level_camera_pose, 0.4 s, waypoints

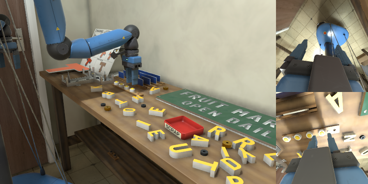R -32 305 1076, 0 100 0, 58 0 -81, 37. L -680 254 1216, 0 100 0, 95 0 -33, 94. Base. Camera 360, 0 32 95, 100 1 0
R492576519500600500558500419037 L330563554500600500595500467094 B500500500

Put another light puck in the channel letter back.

R492585519
